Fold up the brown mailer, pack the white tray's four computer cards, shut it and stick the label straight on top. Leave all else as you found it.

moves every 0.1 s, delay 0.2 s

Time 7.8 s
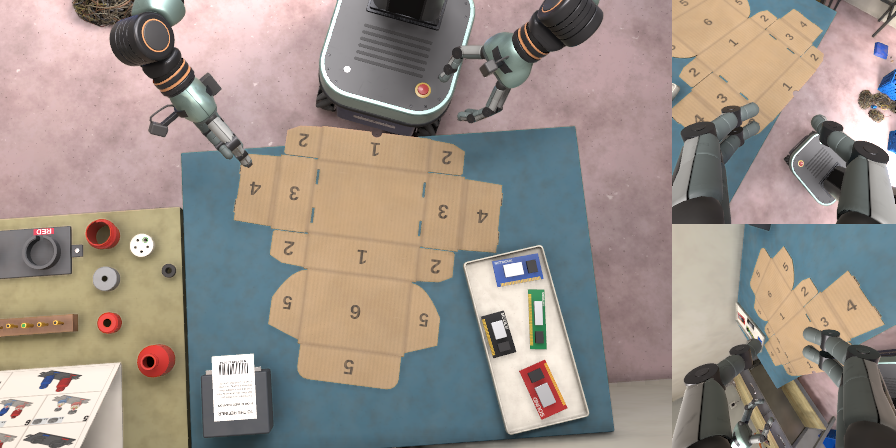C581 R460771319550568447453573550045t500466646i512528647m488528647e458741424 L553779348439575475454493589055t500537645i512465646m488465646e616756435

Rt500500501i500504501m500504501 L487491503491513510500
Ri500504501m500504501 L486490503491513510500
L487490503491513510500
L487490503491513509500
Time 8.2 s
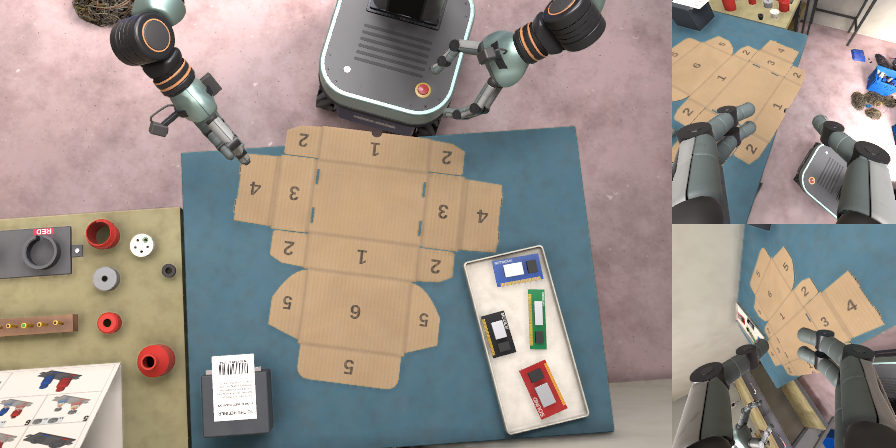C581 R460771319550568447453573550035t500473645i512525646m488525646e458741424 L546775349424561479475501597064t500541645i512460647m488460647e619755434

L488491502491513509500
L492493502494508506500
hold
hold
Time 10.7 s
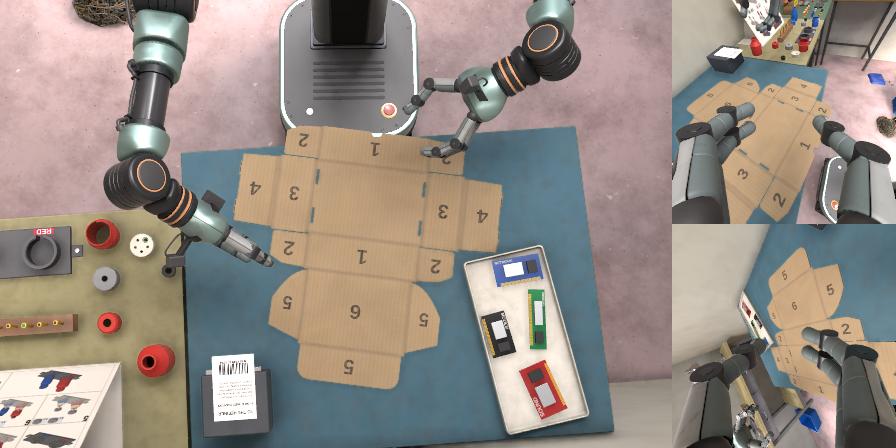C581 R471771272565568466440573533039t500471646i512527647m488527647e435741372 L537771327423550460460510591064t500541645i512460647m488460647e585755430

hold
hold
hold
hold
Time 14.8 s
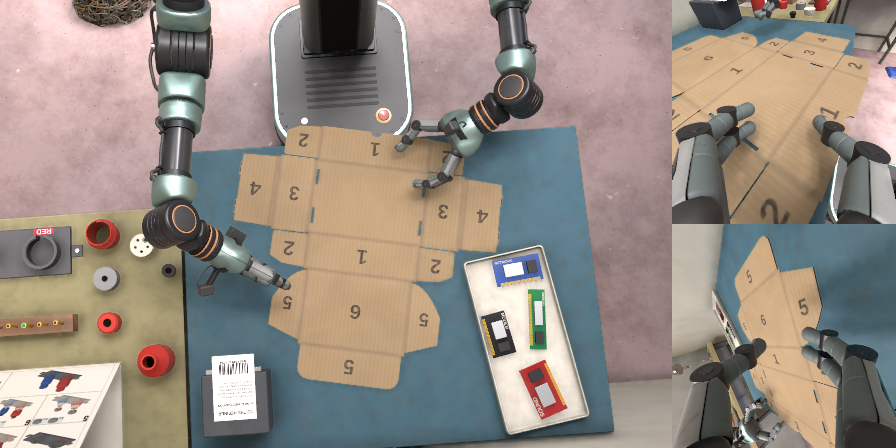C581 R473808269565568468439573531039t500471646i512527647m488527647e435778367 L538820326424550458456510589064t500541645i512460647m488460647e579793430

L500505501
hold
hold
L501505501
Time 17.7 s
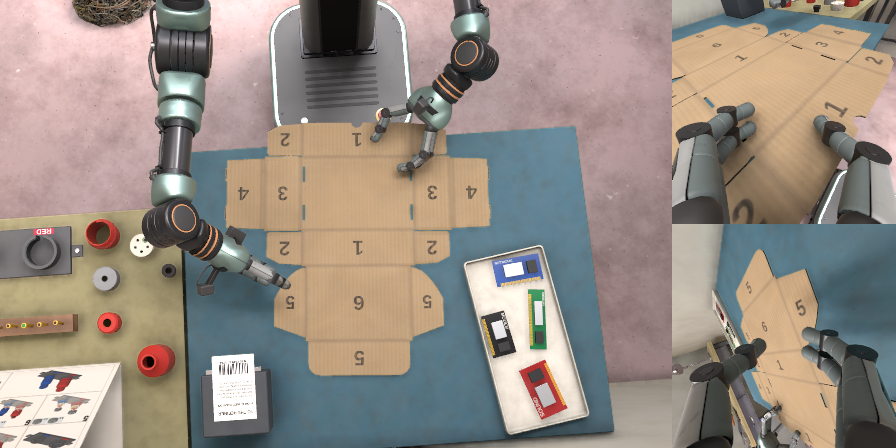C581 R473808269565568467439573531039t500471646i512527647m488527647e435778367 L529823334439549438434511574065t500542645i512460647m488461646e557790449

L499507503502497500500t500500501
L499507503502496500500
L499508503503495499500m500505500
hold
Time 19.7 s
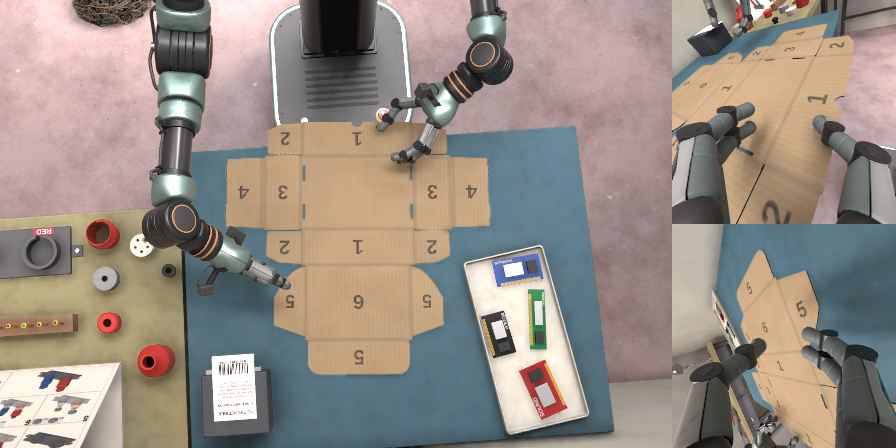C581 R473808269565568468439573531039t500471646i512527647m488527647e435778367 L529818338426546451467538586064t500541645i512460647m488460647e568791446

L501496505492514495500
L500496504493514495500
L500497503495509497500
hold
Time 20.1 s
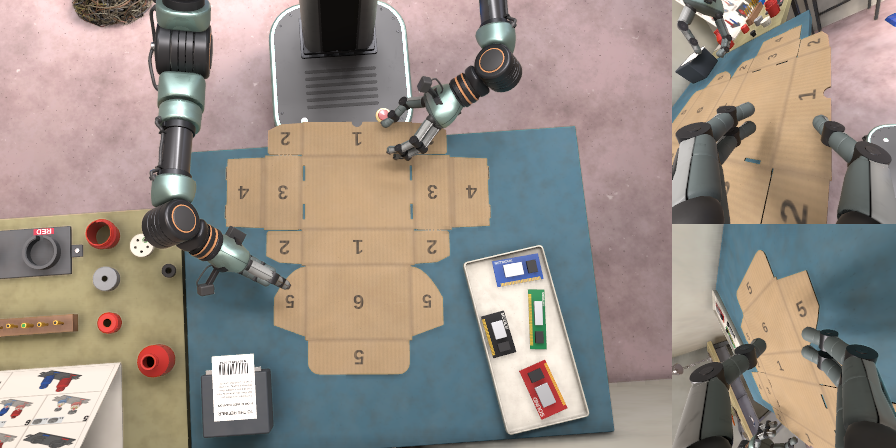C581 R473808269565568468439573531039t500471646i512527647m488527647e435778367 L529817340421547461488550586064t500541645i512460647m488460647e572792442

hold
hold
R494512508500503500500 L500503502
R489523513500506500500 L500506503
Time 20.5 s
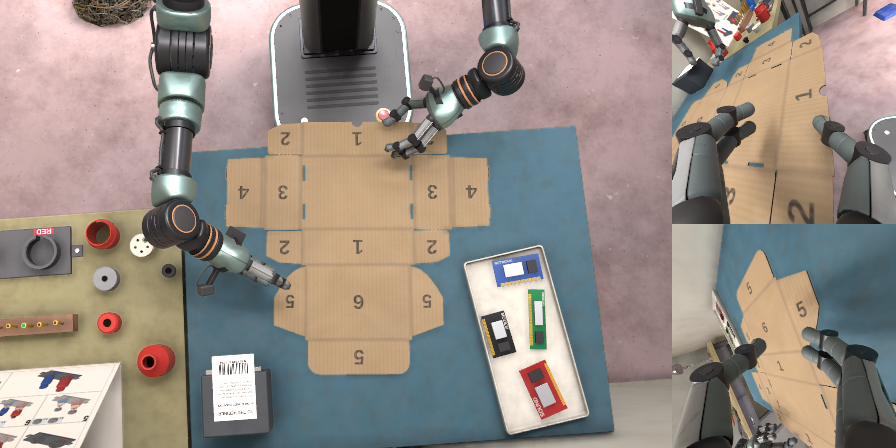C581 R473808269565568467439573531039t500471646i512527647m488527647e435778367 L529817340420547463491552585064t500541645i512460647m488460647e573792442

R490520512500505500500 L500506503
R496505504499502500500 L500504502
L500504501
L500504500
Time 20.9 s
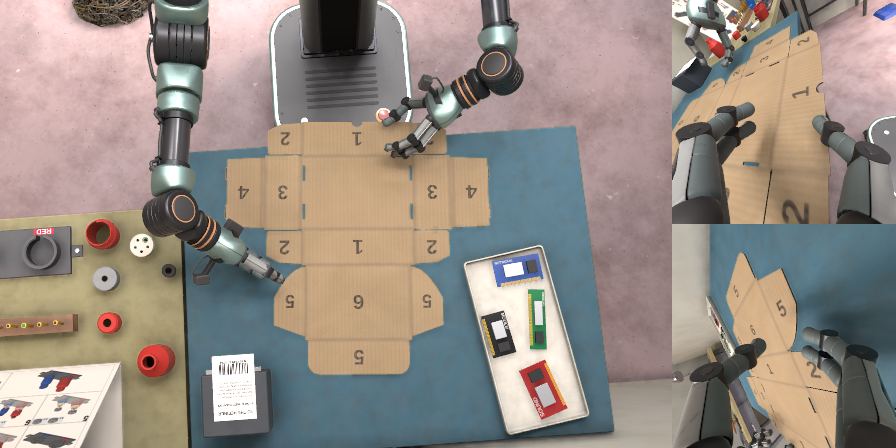C581 R470815272564568464441573534039t500471646i512527647m488527647e432781373 L529819341420547463491552585063t500540645i512460647m488460647e572792442

L500504500500499500500
R500499501 L500504500t500502501
hold
Lt500503501
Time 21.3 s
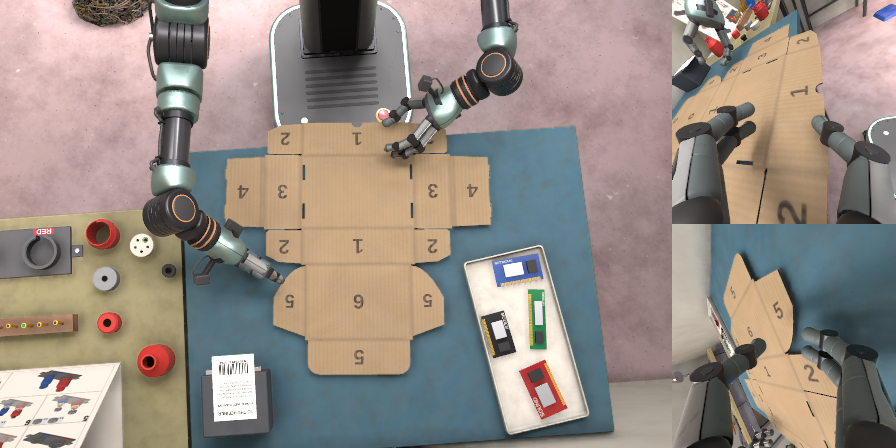C581 R470815272563568463441573534039t500471646i512527647m488527647e433781373 L529820341420547463490551585062t500539645i512460647m488460647e572792442

hold
Lt500504500
hold
hold
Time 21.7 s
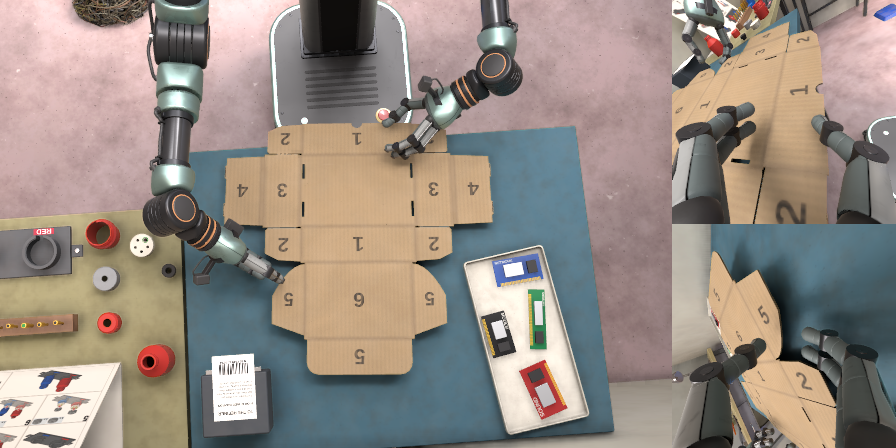C581 R470815272563568464441573534039t500471646i512527647m488527647e433781373 L529820341420547463490551585063t500540646i512460647m488460647e572792442

R499499500
hold
Lt500504500
hold
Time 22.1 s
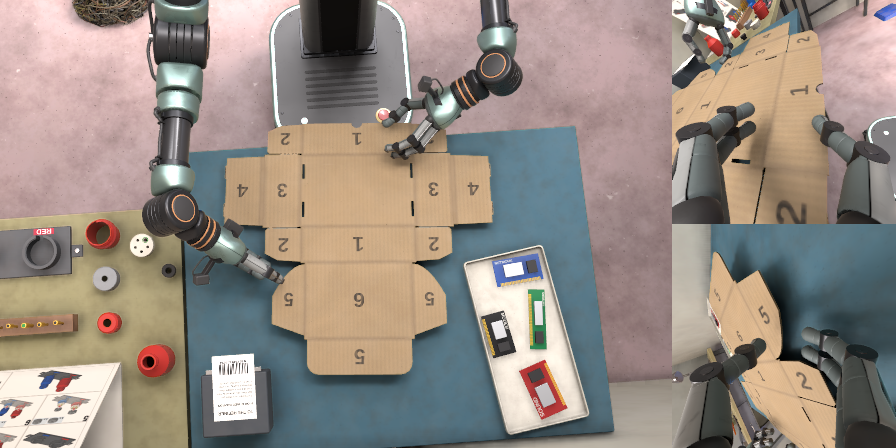C581 R470815272563568464441573534039t500471646i512527647m488527647e432781373 L529820341420547463490551585063t500540645i512460647m488460647e572792442

hold
R510508495 Lt500505501
R519515490
R524512488
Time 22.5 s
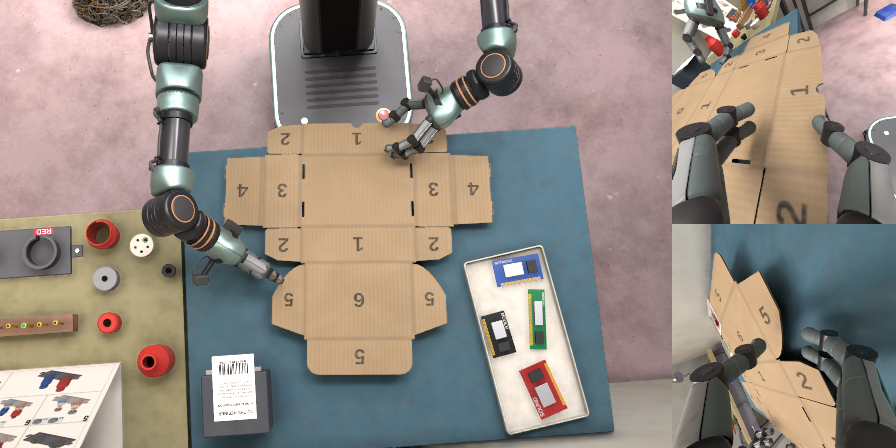C581 R472817271564568464441573534039t500471646i512528647m488527647e434781372 L528820341420547463490552585063t500541645i512460647m488460647e572792442

R522504488
R522499489
R520499490 L500501501
R513499494
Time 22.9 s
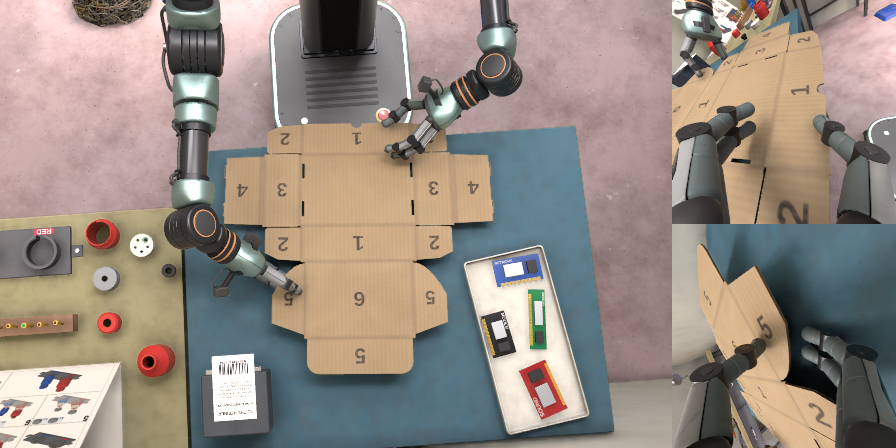C581 R480819266564568464441573534039t500471646i512527647m488527647e441779367 L529820341420547463490551585064t500542646i512460647m488460647e572792442

hold
hold
Lt500503500
R499499501499499500500t500505500i500495500m500495500
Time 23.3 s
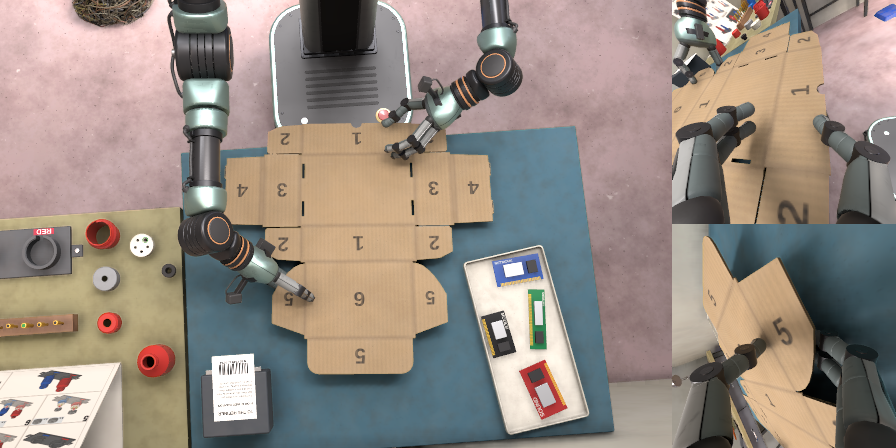C581 R484819264563568464441573534039t500471646i512527647m488527647e444777365 L529820341420547462490551585064t500542646i512460647m488460647e572792442

R499499504496495500500t500506500 L500499501
R499500507492489501500i500495500m500495500 L500496501
R498500509489486501500t500504499i500497499m500497499 L500493500500500500500
R498499509488485501500t500512496i500490497m500491497 L500492500501498501500
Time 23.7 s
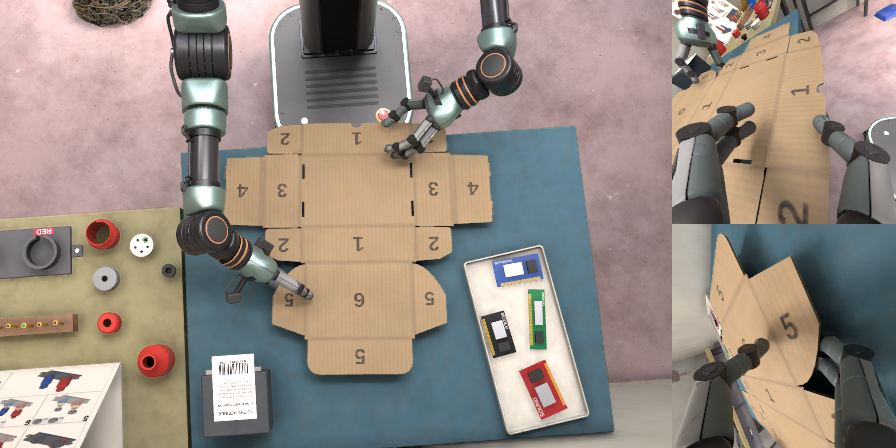C581 R484819266566567465438574526030t500476646i512523647m488523647e443778366 L529820341420547462490551585064t500542646i512460647m488460647e572792443

R499499509489485501500t500519492i500485495m500485495 L501494498505494503500t500501499
R500498508489485501500t500517493i500486496m500486496 L501499496509490504500t500499499
R500498508489485501500t500492503i500504502m500504502 L501502494511488505500t500497500
R500498507489485501500t500485506i500509504 L501503494511488505500
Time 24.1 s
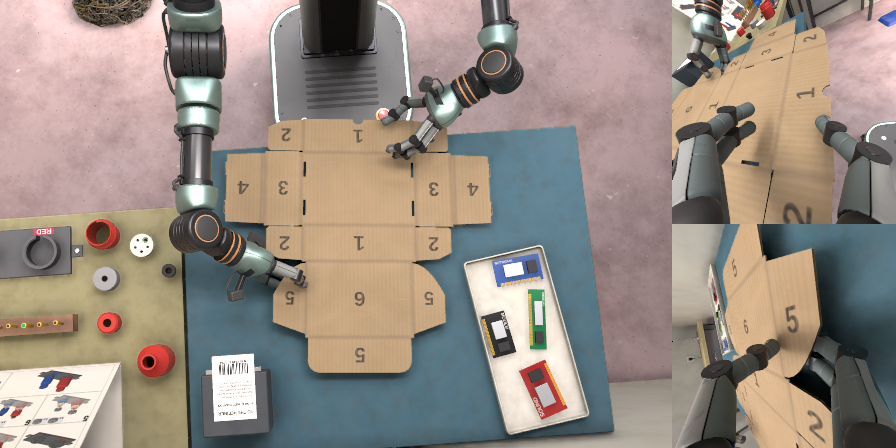C581 R483819269573561470435576496002t500492640i512513644m488510643e440778367 L529818339422547459480543588066t500543645i512460647m488460647e572792443

R501497507490485501500t500484506i500510503m500510503 L501503494511488506500
R501496507489485501500t500494502i500506502 L501503494511487506500
R501497508489485501500t500500501m500502501 L502503494511487505500
R501498508490486501500t500502499 L502503494511487505500
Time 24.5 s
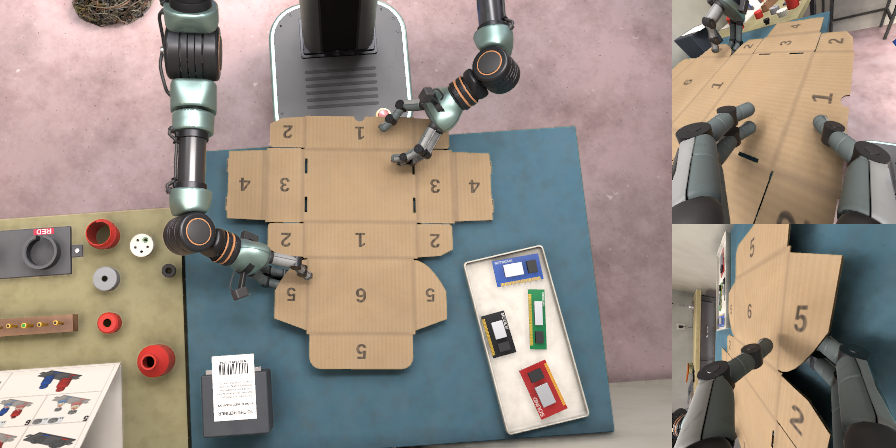C581 R484819271577559476436573474027t500477646i512523647m488520646e439777365 L529820337425547454463528589064t500541646i512460647m488460647e569792443

R500498505494491501500i500499499 L501504495510488505500
Ri500498499 L501507495510489505500
R500498501i500497499 L500510497506493503500
L500512499
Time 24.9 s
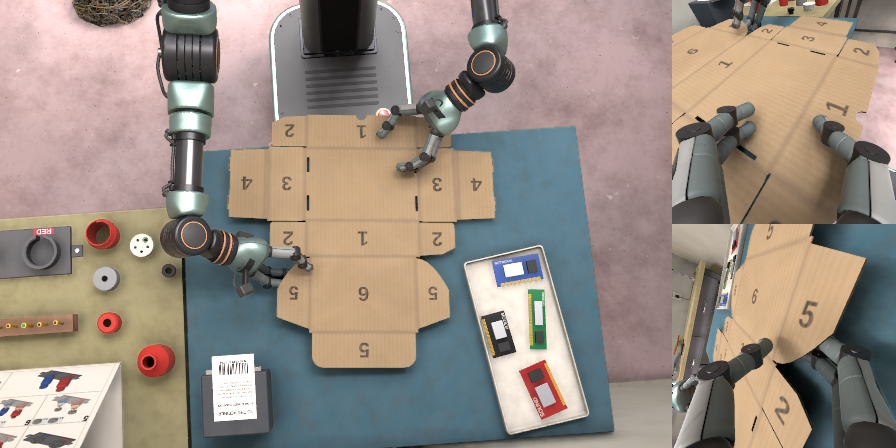C581 R484818273580557481440569459026t500479645i512523647m488520647e438776364 L530822333430550448446510583064t500541646i512460647m488461646e566792444

Ri500497499 L500510502
Ri500496499 L501508502
Ri500495499 Lm500498501
Ri500494498
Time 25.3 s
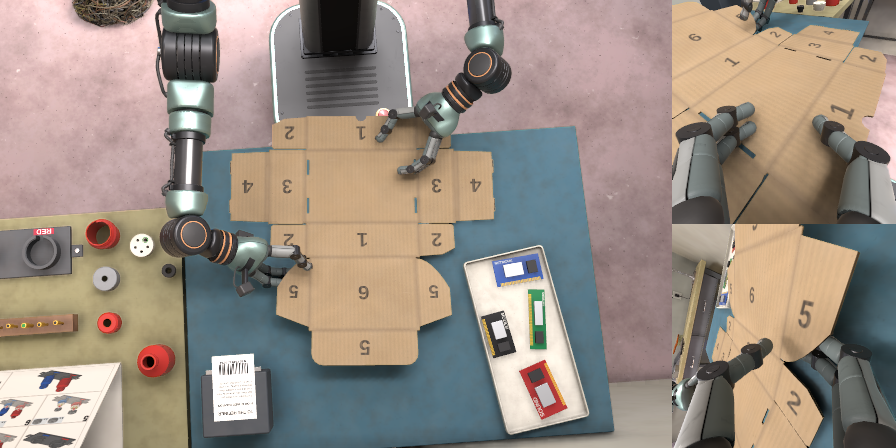C581 R484818274580557481440569459026t500479645i512523648m488520647e438776364 L530823333431549447444511582063t500541646i512460647m488461646e565792444

R501499502499499500500i500494498
R505497509496494499500i500494498
R509495517492488499500i500493498 Lm500497501
R511494521490484499500
R511495522489484499500i500492498 Lm500497502
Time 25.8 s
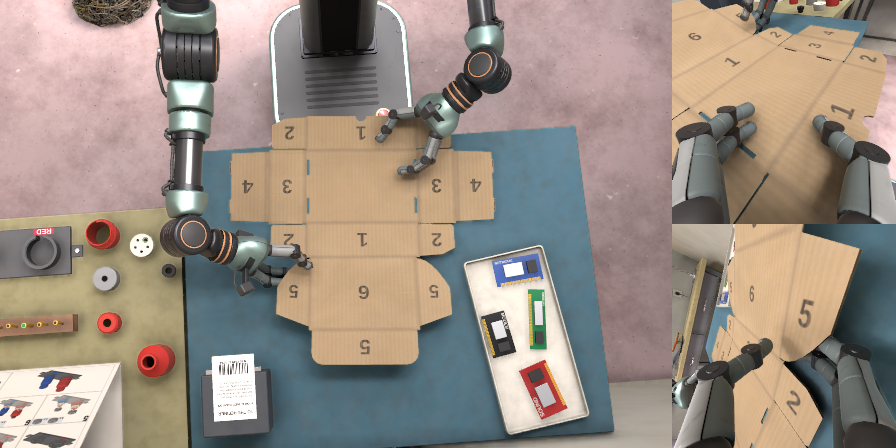C581 R485817277581556484444567451026t500479645i512523647m488520647e438777365 L530823333431549447444511582064t500541646i512460647m488461646e566792444

R508496521489484499500i500491498 Lm500496502
R505498519489484500500i500491497
R502499516489484500500i500490497
R501500515488485500500i500490497 Lm500495501
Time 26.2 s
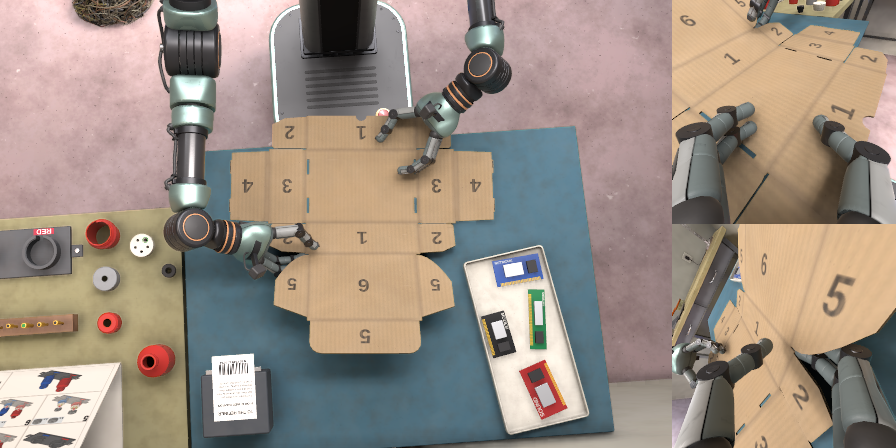C581 R488816284584553493456559432026t500479645i512523647m488521647e438779368 L530823333431549447444511582063t500541646i512460647m488462647e566792444

R500500513487486499500i500490497
R500501511485488499500i500489497 Lm500494501
R500501509484488500500
R500502508484489500500i500489497 Lm500493501
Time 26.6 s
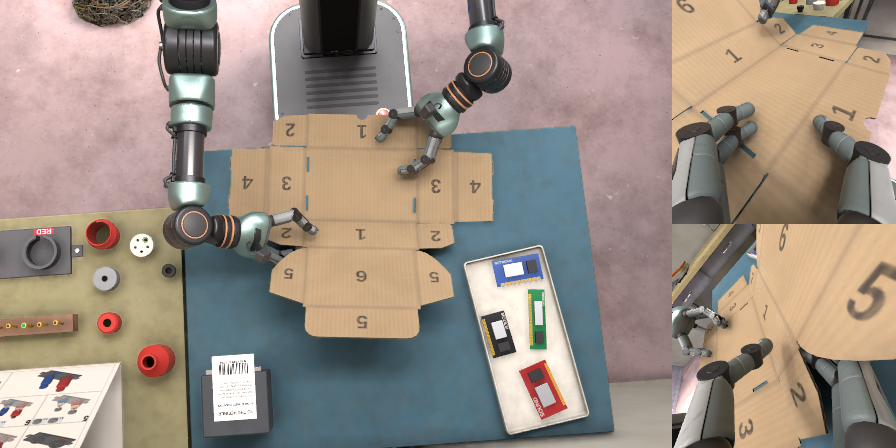C581 R487816289585552500472546416025t500479645i512522647m488521647e438780369 L530823333431549447444511582063t500541646i512460647m488462647e566792444

R500501508484489499500i500489497
R499501508484489499500i500488497 Lt500500499
R499499508484490499500 Lm500492500
R499499508483490499500
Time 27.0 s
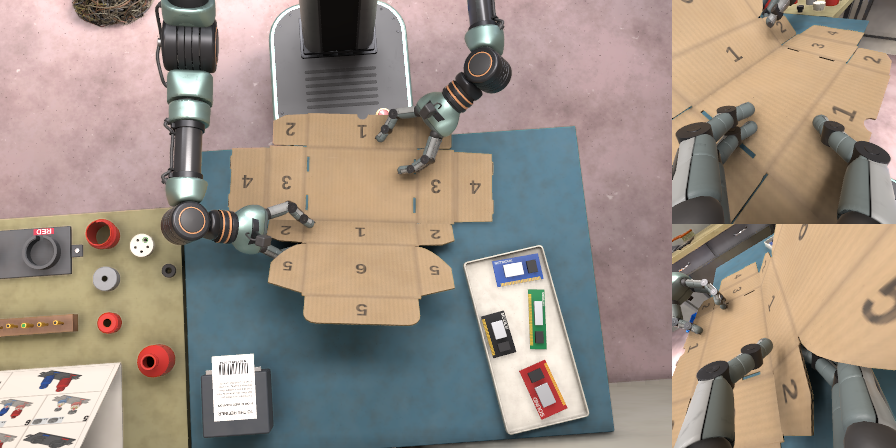C581 R486817292586551500487522403025t500479645i512521647m488521647e436781371 L530823333431549447445511582063t500541645i512460647m488462647e566792444

R500499509483490498500 Lm500491501
R500498508483489498500 Lt500500501
R500499508483490498500 Lm500491501
R501500508483490498500
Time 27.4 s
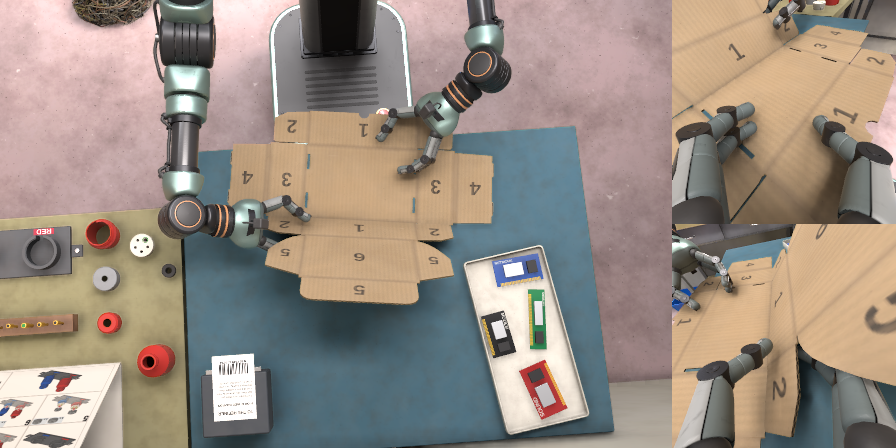C581 R485816295587549500499502400023t500479645i512518646m488521647e435782374 L530823333431549447444512582063t500541645i512460647m488461646e566792444

R501501508483491497500i500494498 Lm500491501
R502501508483491497500
R503501510483491498500i500495499 Lm500490501
R504501511484490499500i500496499
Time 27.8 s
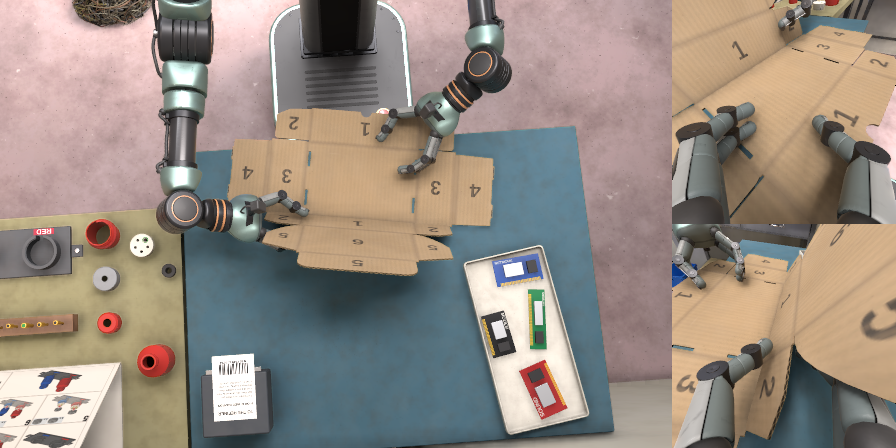C581 R485816297589545500511478403023t500479645i512517646m488521647e434784376 L530823333431549447444511582063t500541645i512460647m488461646e566792444

R506502514485489501500
R509503516487488504500i500497499
R512504517490488508500 Lt500501501m500490502
R514505518492488510500i500498500 Lt500502501
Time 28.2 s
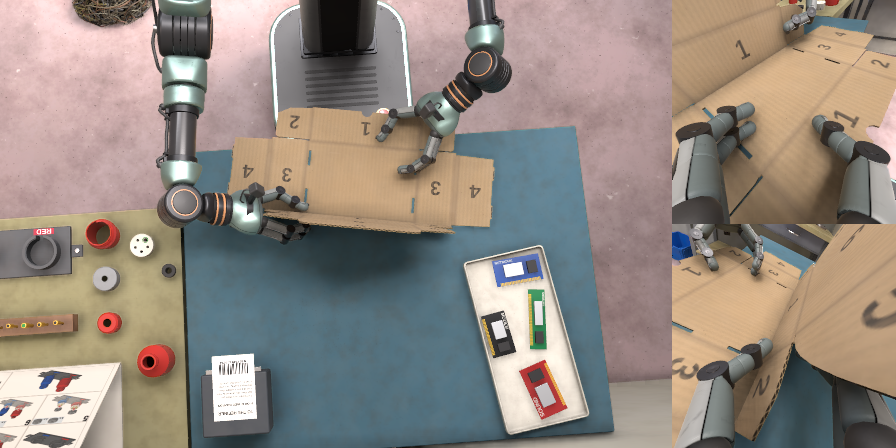C581 R486816301589545502524457413023t500479645i512517646m488521647e434785379 L530823334431549447444511582063t500540645i512460647m488460646e566792444

R513509519491490510500
R511512519489491508500i500499501 Lt500502500
R507510514492494505500 Lt500502500
R505506508
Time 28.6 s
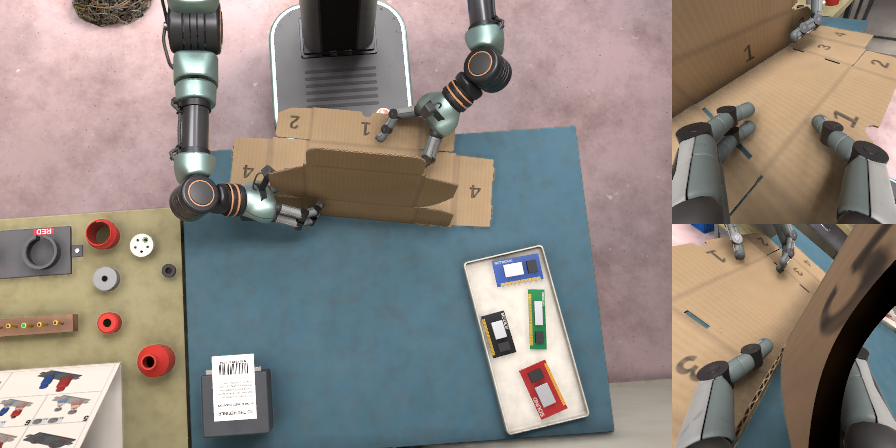C581 R490818309582557507542448426025t500479645i512521646m488521647e439788384 L530823334431549447444511582064t500540646i512460647m488459647e566792444

Lt500503500m500492500
Ri500493499
Ri500492499
Lt500503500m500493500
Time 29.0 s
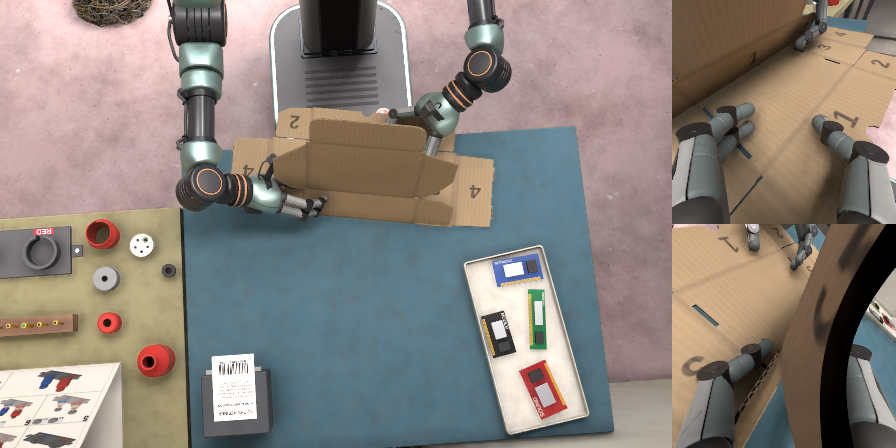C581 R490819310581558506544445429026t500479645i512522647m488521647e439789385 L530823334431549447444511582064t500540646i512460647m488459647e566792444

hold
Ri500491499
Lt500503500
Ri500490499
Lm500494501
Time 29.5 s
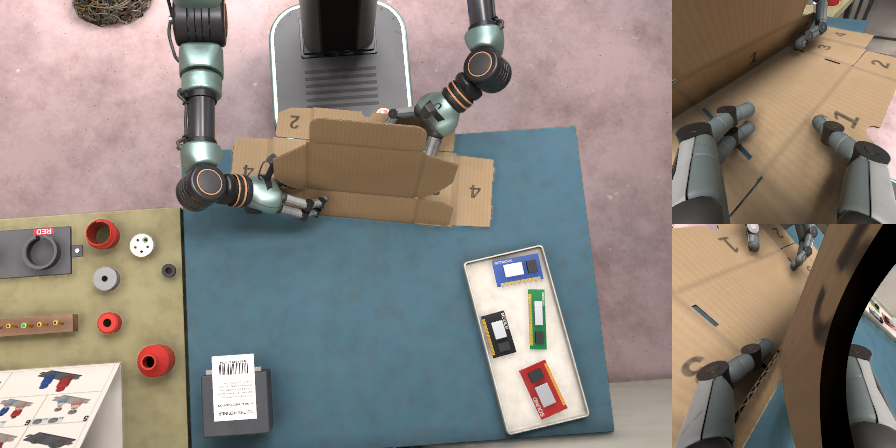C581 R490819310581558506544445429025t500479645i512522647m488521647e439789385 L530823333431549447444511582064t500541645i512460647m488459646e566792444

Lt500503500
Ri500490498
hold
Lt500503500m500494501
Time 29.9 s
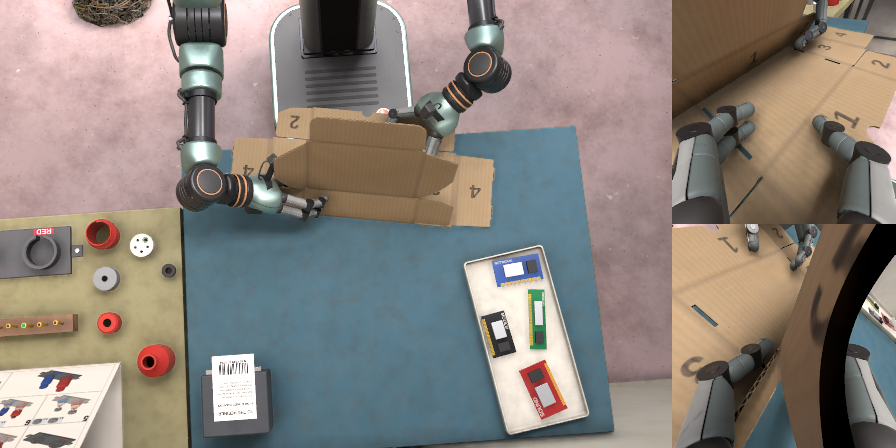C581 R491819310581558506544445429025t500479645i512521647m488521647e439789385 L530823333431549447444511582064t500541645i512460647m488459646e566792444

Ri500490498
hold
hold
Lt500503501m500494501
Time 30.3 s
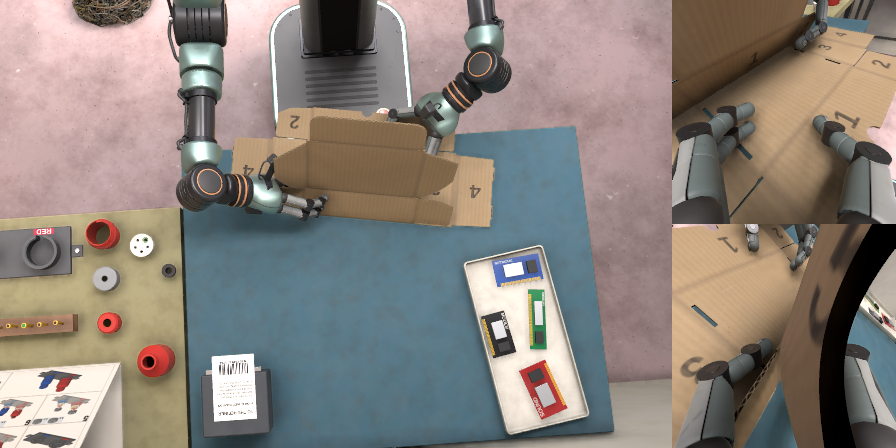C581 R491819310581558506544445429025t500479645i512521647m488521647e439789385 L530823333431549447444511582064t500541645i512460647m488459646e566792444

Ri500489498
hold
R503504503i500489497 Lm500495501
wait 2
Rt500500501
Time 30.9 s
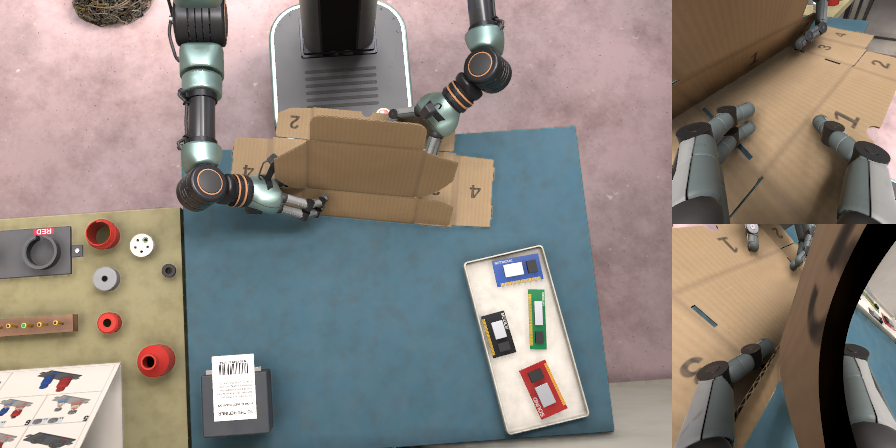C581 R491819310581558506544445429024t500479645i512520647m488521647e439789385 L530823333431549447444511582064t500541646i512460647m488459647e566792444

hold
hold
hold
Rt500501500
